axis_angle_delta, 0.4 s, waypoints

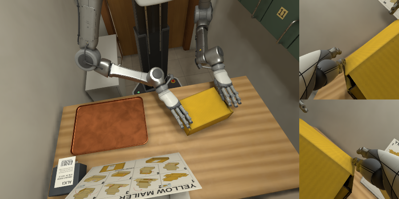R 524 -86 49, 42 8 -91, 89 16 42, 38, tips 31 106 100, 29 155 105, 5 166 110, -19 156 105. L 508 172 49, 42 -5 -91, -90 8 -42, 39, tips 31 -105 100, 29 -155 104, 5 -166 110, -19 -156 105. Base. Camera 807 -281 751, -52 11 -85, 32 94 -7

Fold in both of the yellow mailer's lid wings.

right position: -1.9 -4.5 4.9; rotation: -0.91 0.35 0.24 0.5; gripper: 4.1; thumb: -0.1 -0.1 0.2; index: 0.0 0.0 0.0; ring: 0.0 0.0 0.1
left position: -2.2 4.4 5.0; rotation: 0.87 0.46 -0.18 0.5; gripper: 4.1; thumb: -0.1 0.1 0.2; index: 0.0 0.0 0.0; middle: 0.0 0.0 0.0; ring: 0.0 0.0 0.0
base: 0.0 0.0 -0.1
